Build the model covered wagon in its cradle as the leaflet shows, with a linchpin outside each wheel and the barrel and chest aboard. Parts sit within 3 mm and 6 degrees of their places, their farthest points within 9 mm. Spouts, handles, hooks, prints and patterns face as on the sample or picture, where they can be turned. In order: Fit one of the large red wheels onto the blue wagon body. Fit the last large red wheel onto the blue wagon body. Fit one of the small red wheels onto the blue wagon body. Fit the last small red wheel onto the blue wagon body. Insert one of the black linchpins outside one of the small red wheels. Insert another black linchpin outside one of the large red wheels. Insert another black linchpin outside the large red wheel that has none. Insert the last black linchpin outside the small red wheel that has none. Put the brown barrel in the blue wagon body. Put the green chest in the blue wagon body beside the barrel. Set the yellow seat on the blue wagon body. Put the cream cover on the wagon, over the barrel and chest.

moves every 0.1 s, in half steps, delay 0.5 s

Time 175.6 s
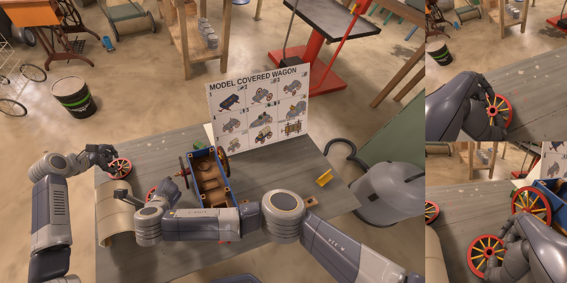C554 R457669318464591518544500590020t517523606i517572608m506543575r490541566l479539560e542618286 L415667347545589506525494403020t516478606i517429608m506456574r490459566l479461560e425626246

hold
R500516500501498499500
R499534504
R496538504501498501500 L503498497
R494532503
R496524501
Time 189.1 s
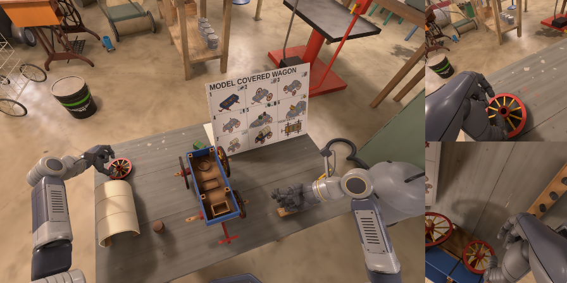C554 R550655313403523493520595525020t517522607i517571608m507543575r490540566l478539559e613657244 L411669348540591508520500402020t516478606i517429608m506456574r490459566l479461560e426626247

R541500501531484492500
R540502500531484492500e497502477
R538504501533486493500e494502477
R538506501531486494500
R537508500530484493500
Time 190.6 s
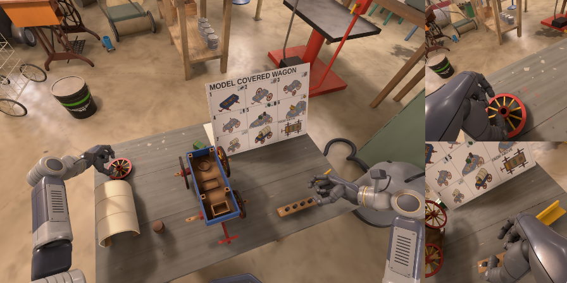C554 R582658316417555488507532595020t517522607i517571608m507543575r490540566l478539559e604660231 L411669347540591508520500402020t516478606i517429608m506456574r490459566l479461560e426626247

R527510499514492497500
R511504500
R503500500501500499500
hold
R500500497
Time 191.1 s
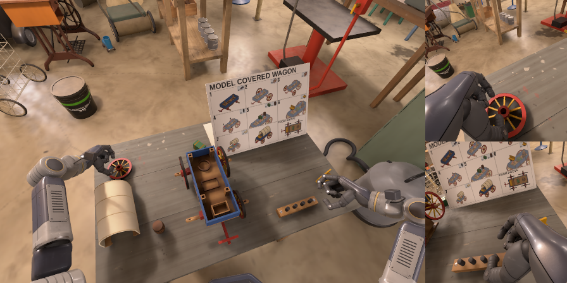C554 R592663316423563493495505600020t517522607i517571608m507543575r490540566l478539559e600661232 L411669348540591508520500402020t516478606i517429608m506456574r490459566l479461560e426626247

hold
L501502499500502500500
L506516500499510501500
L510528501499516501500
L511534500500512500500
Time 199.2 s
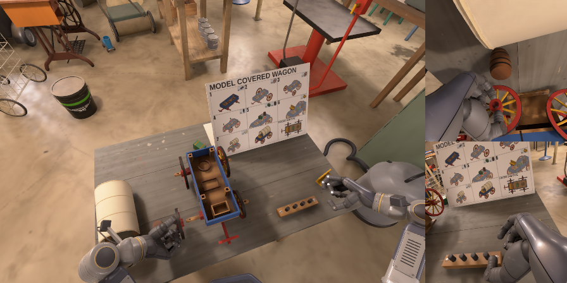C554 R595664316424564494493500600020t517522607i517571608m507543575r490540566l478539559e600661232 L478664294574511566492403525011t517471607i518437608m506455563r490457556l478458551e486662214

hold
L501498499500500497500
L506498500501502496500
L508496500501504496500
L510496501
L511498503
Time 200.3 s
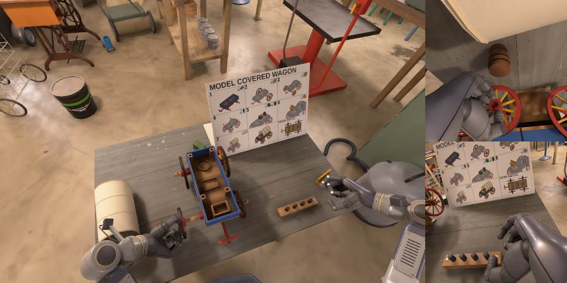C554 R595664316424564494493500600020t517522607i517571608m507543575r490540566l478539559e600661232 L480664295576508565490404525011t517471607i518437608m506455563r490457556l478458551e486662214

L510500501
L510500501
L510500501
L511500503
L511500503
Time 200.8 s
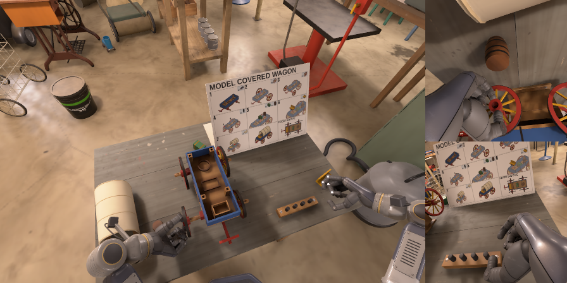C554 R595664316424564494493500600020t517522607i517571608m507543575r490540566l478539559e600661232 L483664295576508565490404525011t517471607i518437608m506455563r490457556l478458551e487662213

L510498501
L510498501
L510500501
L510500501
L511500503
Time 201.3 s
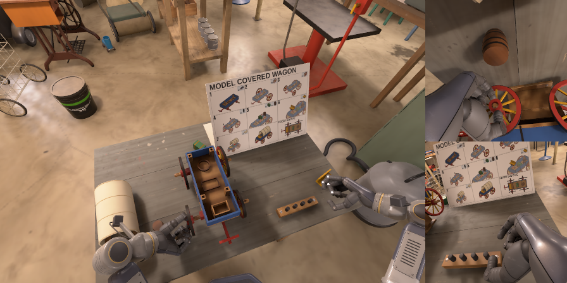C554 R595664316424564494493500600020t517522607i517571608m507543575r490540566l478539559e600661232 L486664296576508565490404525011t517471607i518437608m506455563r490457556l478458551e489662213

L511500503
L510498501
L510498501
hold
L499500499t500496498i501508496
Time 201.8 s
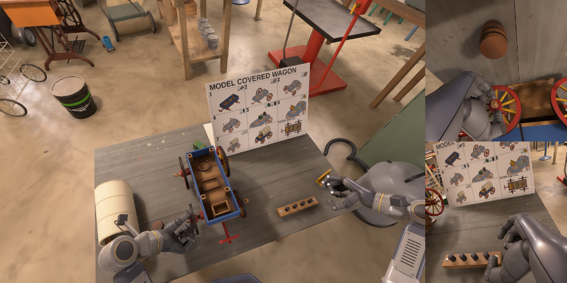C554 R595664316424564494493500600020t517522607i517571608m507543575r490540566l478539559e600661232 L489664297576508565490404525011t517471607i518437608m506455563r490457556l478458551e490662212

Lt500495498i502509496
hold
hold
hold
hold
Lt500496498i501508496
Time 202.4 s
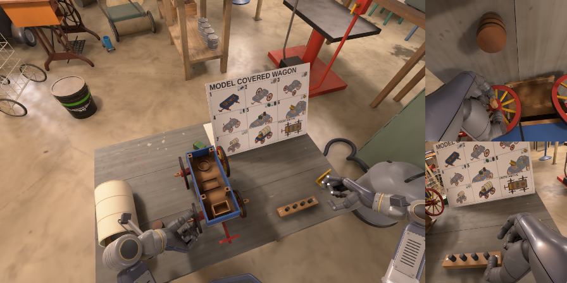C554 R595664316424564494493500600020t517522607i517571608m507543575r490540566l478539559e600661232 L491664298576508565490404525011t517471607i518437608m506455563r490457556l478458551e490662212

Lt500498499i500504498
Lt500501500i500499500
Lt500502500i500498500
Lt499503500i500497500
Lt500504500i500496500
Lt499505500i499494500m500501504r500502502l500501501
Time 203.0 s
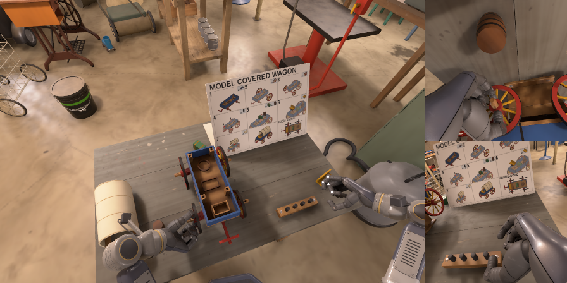C554 R595664316424564494493500600020t517522607i517571608m507543575r490540566l478539559e600661232 L491664298576508565490404525011t517471607i518437608m506455563r490457556l478458551e490662212

Lt500503500i499496500m500502507r500502506l500501503
Lm500502507r500500505l500501503
Lm500500506r500500503l501502505
Lm500499505r500500502l500501503
L489496494r500500502l500500503
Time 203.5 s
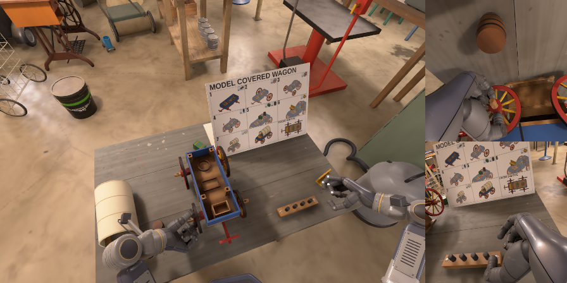C554 R595664316424564494493501600020t517522607i517571608m507543575r490540566l478539559e600661232 L491664298576508565490404525017t517475607i518432608m506455563r490457556l478458551e490662212

L472494489m500500502r500500502l500500502
L458492483r500500502
L452490483r500500502l501500501
L465492487l501500501
Lr500501501
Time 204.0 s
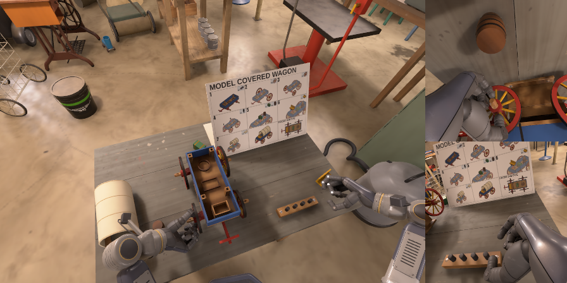C554 R595664316424564494493500600020t517522607i517571608m507543575r490540566l478539559e600661232 L491664298576508565490404525020t516478607i517429608m506456573r490459562l478461557e489662212

Lr500501501l500500501
L501498499
hold
Rt500499502i499502504
Rt500493510i498510512
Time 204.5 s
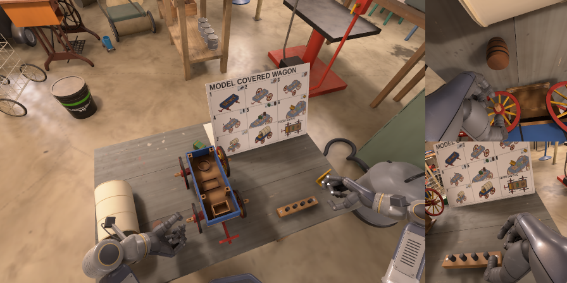C554 R595664316424564494493500600020t517522607i517571608m507543575r490540566l478539559e600661232 L481662295576508565490404524020t516478607i517429608m506457574r490459565l479461559e485662214

Rt502481516i498523516
Rt499471513i499529510
Rt499475506i501518504
Rt498485500i501510499
Rt499494499
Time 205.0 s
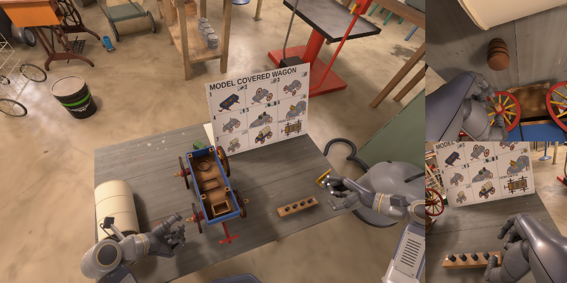C554 R595664316424564494493500600022t517522608i516573611m507543575r490540566l478539559e600661232 L481662295576508565490404525020t516478607i517429608m506457574r490460566l478461560e485662214

Rt499498499
hold
R501494499t499506501i500493501 L499494499504502501500
R506478497t499514501i500488501 L497476497510506507500
R507478496t500516501i500488500 L496462499516512513500
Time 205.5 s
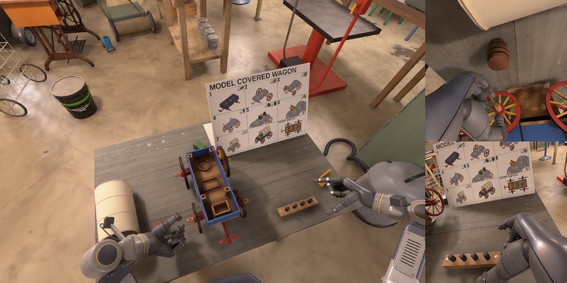C554 R595664316424564494493500600070t516489623i515605624m507543575r490540566l478539559e600661232 L481662295576508565490404525020t516478607i517429608m506457574r490460566l478461560e485662214

R497502497t500513500i500493499 L494456500521516516500
R489520497t500513500i500491499 L492454500524518516500
R492514497t500514500i500488500 L489454497525520517500
Rt500511500i500488500 L489456497527520518500
Rt500503500i500495500 L487456499527520518500
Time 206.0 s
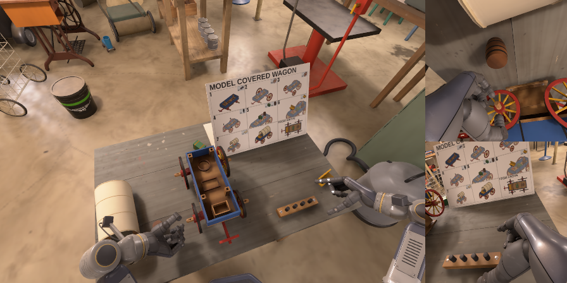C554 R596661316424565494493500600055t515498624i515593626m507543575r490540566l478539559e602661233 L481658295578508562494402520020t516478607i517429608m506457574r490460566l478461560e482662215

Rt500501500i500495500 L487454499525520517500
Rt500502500i500497500 L490454499524520518500
Rt500503500i500495500m500500499r500500499 L497456500525518520500
Rt500501500i500499500m499500500r500500499 L511462503527518518500
Rr500499500 L525468506525520517500e479494504
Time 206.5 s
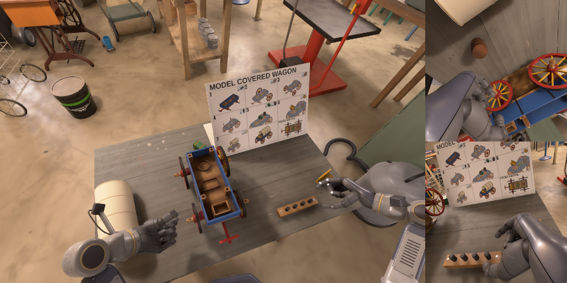C554 R594664316424564494493500600028t515518624i515578625m507543575r490540566l478539559e600661232 L478646294587509549513401496020t516478607i517429608m506457574r490460566l478461560e472661218

Rr500500501 L537478508525520517500e489496503
Ri500501500 L540486508527520518500
L544492507525520517500
Rm501500500 L545492508525518517500
L545494508527518518500
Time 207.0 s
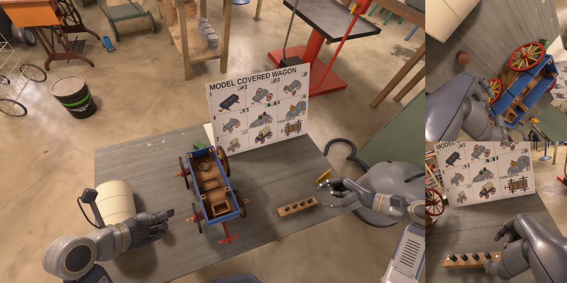C554 R594664316424564494493500600024t515519624i515573625m506543574r490540566l478539559e600661232 L479635294592515535527409469020t516478607i517429608m506457574r490460566l478461560e462659221

L542496508527518518500
L544496510524520518500
L545494508524520518500
L544496507527518518500
L544496507527518518500
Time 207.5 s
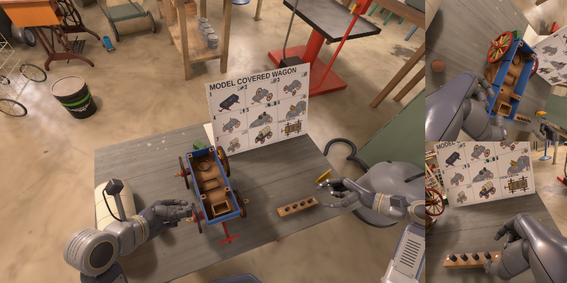C554 R594664316424564494493500600025t515519624i515574625m506543574r490540567l478539559e600661232 L491632297594525522533425442020t516478607i517429608m506457574r490460566l478461560e464660221

L547496507525520517500
L545496508525520517500
L544496507524518518500e490498510
L544496507525518520500e487496510
L545496508527520518500e490496513
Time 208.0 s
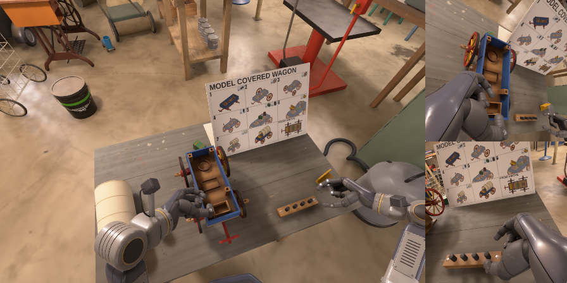C554 R594664316424564494493500600025t515519624i515574625m507543574r490540567l478539559e600661232 L503632299592538512532449420020t516478607i517429608m506457574r490460566l478461560e466660222

L547496507525520517500e492496517
L552498507525518517500e489496523
L554498508524516516500e487492527
L552496507520514514500e490490530
L541496504516510510500e493492527
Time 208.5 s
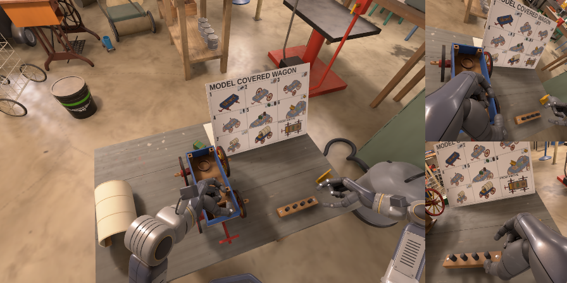C554 R594664316424564494493500600025t515519624i515574625m507543574r490540567l478539559e600661232 L516631302585552506521475406020t516478607i517429608m506457574r490460566l478461560e464659226

L521498501507506504500e497496514
Le500498503
hold
hold
hold
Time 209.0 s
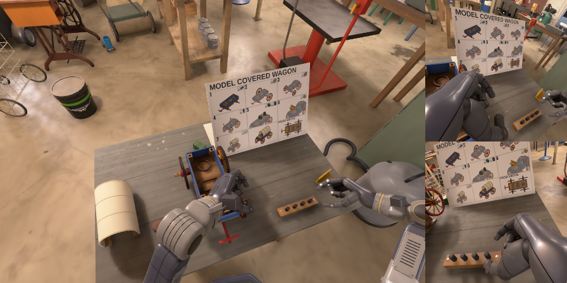C554 R595664316424564494493500600025t515519624i515574625m507543574r490540567l478539559e600661232 L530631304577564505507498400020t516478607i517429608m506457574r490460566l478461560e460657233

hold
R499500499
hold
hold
R490514499501502501500t500502500i500498500
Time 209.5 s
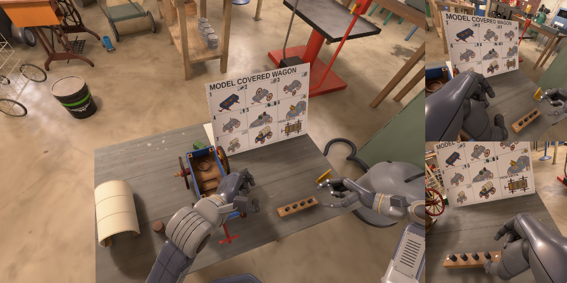C554 R594664316424564494493500600025t515519624i515574625m507543574r490540567l478539559e600661232 L531631305577564505506500400020t516478607i517429608m506457574r490460566l478461560e460657234

R482528499t500505500i500495500
R479530499
R480528497501500499500t500504500i500495500
R483522497t500504500i500495500
R487516496t500504500i500495500
Rt500504500i500495500
R499500499t500504500i500495500
Rt500504500i500495500
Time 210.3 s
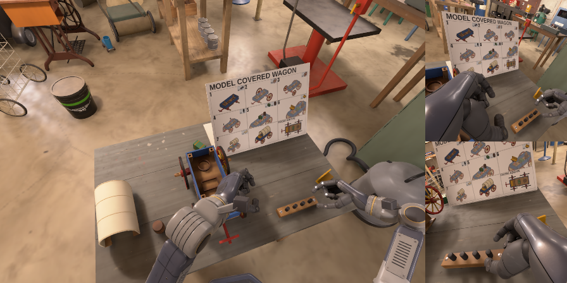C554 R591670316423564495494500600019t515523624i515570625m507543574r490540567l478539559e592662231 L531631305577564505506500400020t516478607i517429608m506457574r490460566l478461560e460657234

R499500499t500504500i500495500
Rt500504500i501495500
Rt500505500i501494500
Rt500505500i501494500
Rt500504498i500495498r500500499
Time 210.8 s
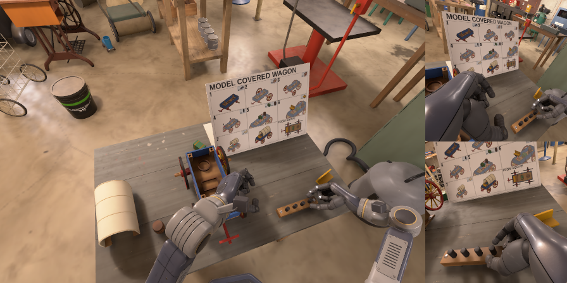C554 R589673316423564496494499600009t515529624i516562626m507543574r490540567l478539559e590662231 L531631305577564505506500400020t516478607i517429608m506457574r490460566l478461560e460657234

Rt501514495i502486494m500500497r500500497l501501498
Rt502523491i504478489
Rt503525490i505477489m500500497r500500497l501501497
Rt503525490i505477489m500500497r500500497
Rt503525490m500500497r500500497l500500498
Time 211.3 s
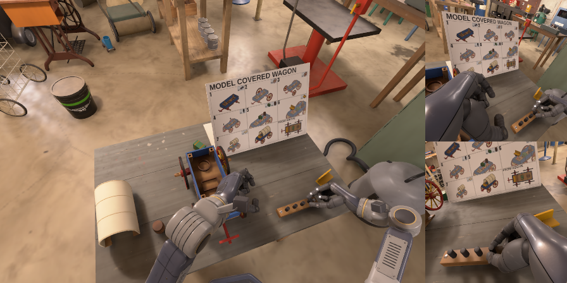C554 R588673316423564496494499600002t515533625i516557627m507543574r490540567l478539559e590662231 L531631305577564505506500400020t516478607i517429608m506457574r490460566l478461560e460657233

Rm500500497r500500497l500500498
R500496497m500500497r500500497l500500498
R500490497
R500484500m500500497r500501497l500501498
R500478500
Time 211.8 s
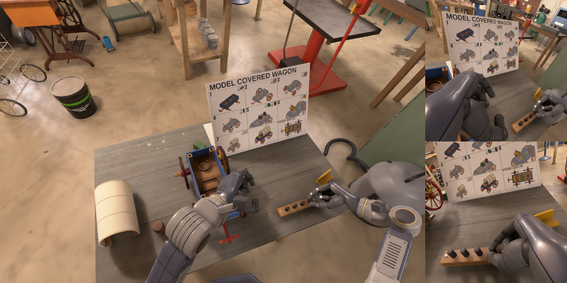C554 R588673316423564496494499600000t515534624i516555625m507543569r490540562l479540556e590662231 L531631305577564505506500400020t516478607i517429608m506457574r490460566l478461560e460657234

R497474497m500500497l500501498
R487466496500498500500m500501498r500501499
R473460499500496500500
R446462497500492500500
R424466494499490501500r499501499l500501499
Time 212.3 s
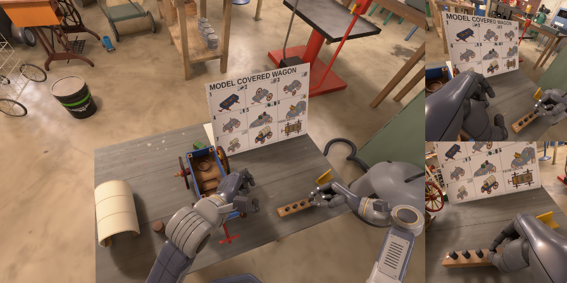C554 R589670316424564496494500600000t515534624i516555625m507544565r490541558l478541552e591662231 L531631305577564505506500400020t516478607i517429608m506457574r490460566l478461560e460657234

R409470494499488501500
R405476493500488500500
R404478491500488500500
R404480491500488500500
R405484493500488500500
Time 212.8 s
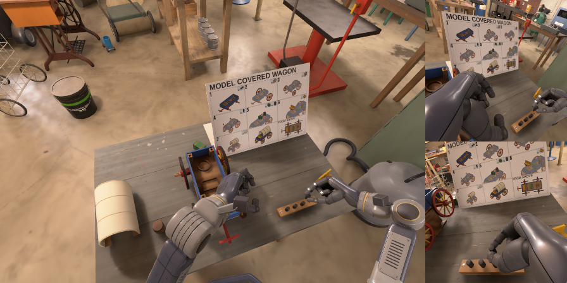C554 R577660315424564491488500599000t515534624i516555625m507545563r490542556l478542551e591662231 L531631305577564505506500400020t516478607i517429608m506457574r490460566l478461560e460657233

R405486493500488500500
R409488491499490501500
R415490491499490501500
R431496490500492500500
R452502492500494500500
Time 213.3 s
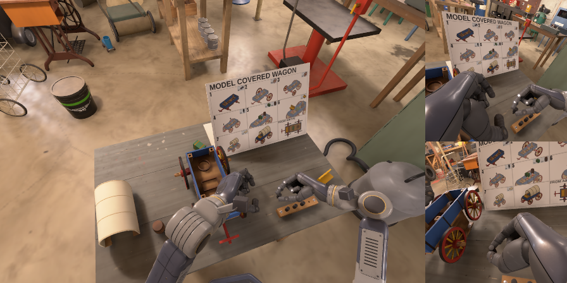C554 R551655313426564481476501597000t515534624i516555625m507545563r490542556l478542551e591662231 L531631305577564505506500400020t516478607i517429608m506457574r490460566l478461560e460657234

R475502494
R493500496501500501500
hold
hold
hold
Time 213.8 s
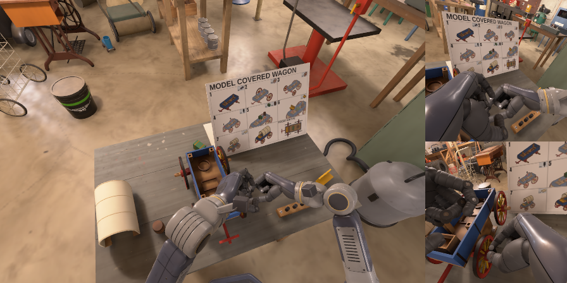C554 R530653311428564474468502595000t515534624i516555625m507545563r490542556l478542551e597661236 L531631305577564505506500400020t516478607i517429608m506457574r490460566l478461560e460657233

hold
hold
R501500499
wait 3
R501502499
R503504500
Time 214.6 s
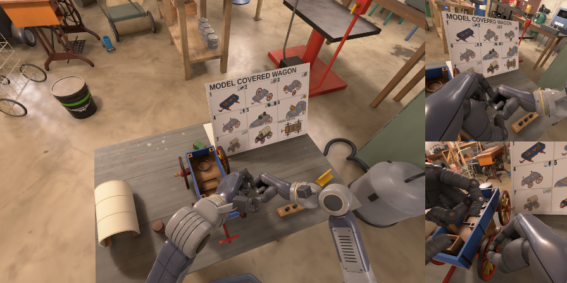C554 R529653311428564474468501595000t515534624i516555625m507545563r490542556l478542551e596661236 L531631305577564505506500400020t516478607i517429608m506457574r490460566l478461560e460657233

R503504500
hold
hold
hold
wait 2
R497498497
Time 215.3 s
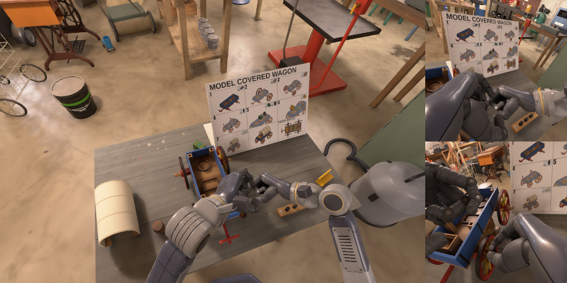C554 R530654311428564474468501595000t515534624i516555625m507545563r490542556l478542551e595662235 L531631305577564505506500400020t516478607i517429608m506457574r490460566l478461560e460657233

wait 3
R501502499
R501504499
R501506499
R501508499
R501508499
hold
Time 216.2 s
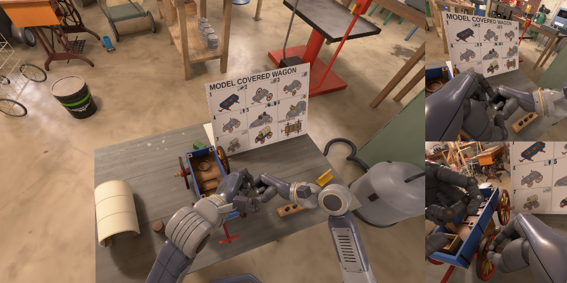C554 R529654311428564474468501595000t515534624i516555625m507545563r490542556l478542551e595662235 L531631305577564505506500400020t516478607i517429608m506457574r490460566l478461560e460657233

R499502499
hold
hold
hold
R501502499
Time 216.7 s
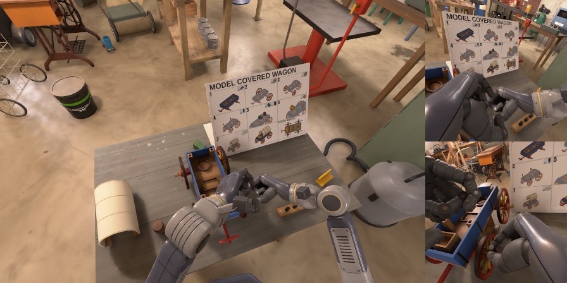C554 R529656311427564474468501595000t515534624i516555625m507545563r490542556l478542551e594662234 L531631305577564505506500400020t516478607i517429608m506457574r490460566l478461560e460657233

R501506499
R500510497t504525489r500501500
R500510497
R500512497
R501514499
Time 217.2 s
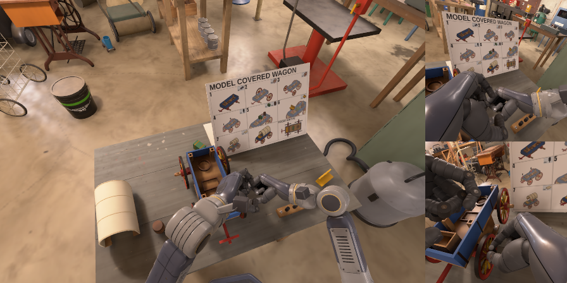C554 R529656311428564474468501595000t515534624i516555625m507545563r490542556l478542551e594662234 L531631305577564505506500400020t516478607i517429608m506457574r490460566l478461560e460657233

R500514500
R499510499
R500506497
Rt501524490
hold
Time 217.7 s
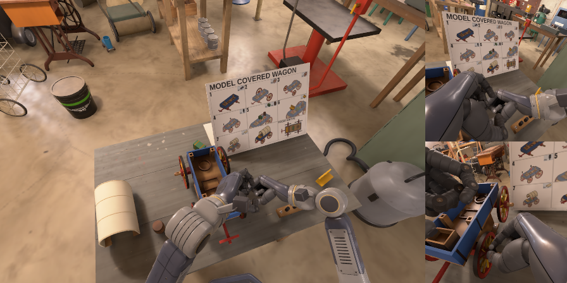C554 R529659311427564475468501595000t516535624i516555625m507545563r490543556l478542551e591662232 L531631305577564505506500400020t516478607i517429608m506457574r490460566l478461560e460657233

hold
R500498500t500513496i502488495
R501492501t501500500i500499500
Rt500499500i500501500
R503494500t501498500i500503500
R514490503t500497499i500504499
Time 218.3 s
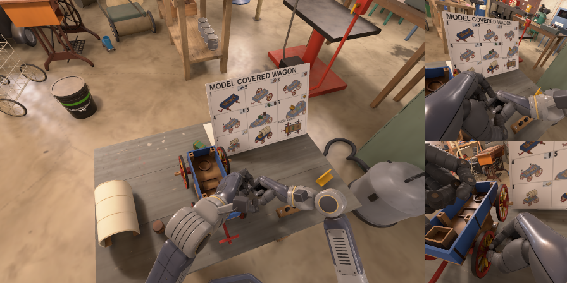C554 R529660311427564475468501595000t517535624i516555625m507545563r490543556l478542551e591662231 L531631305577564505506500400020t516478607i517429608m506457574r490460566l478461560e460657233

R525484506t499495500i499507500m500500502r500499502l500499501e528498517
R533478510t499497500m500499505r500500504l501497503e534496523
R534478508t498499500m500499504r500499505l500498504e531496523
R521486504t499500500m499499507r500499503l501499506e520496514
Rr500497504e508498506
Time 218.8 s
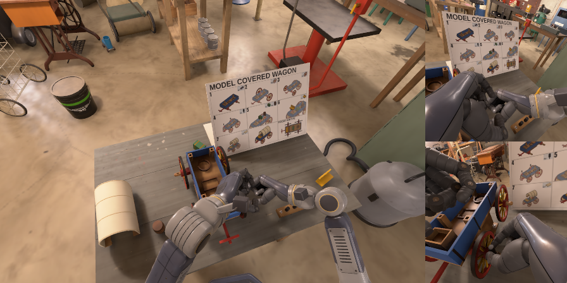C554 R530659312428564474468501595005t517532624i516558625m507545563r490543556l478542551e593662233 L531631305577564505506500400020t516478607i517429608m506457574r490460566l478461560e460657234

Rm500500505l501500504
Rr500499503l500500502
R503500497t500495501i500505500r500500502
R525502497501494496500t500491501i500510500r500500502
R552504496506488492500
